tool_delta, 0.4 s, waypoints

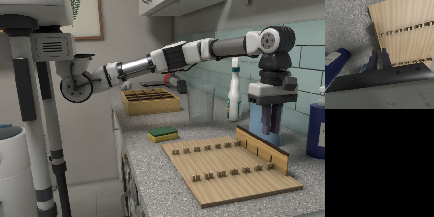R 272 228 657, 0 100 0, -97 0 -24, 14. Base. Camera 1248, -1 24 97, 100 3 0

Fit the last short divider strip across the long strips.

R499500549 B500500500
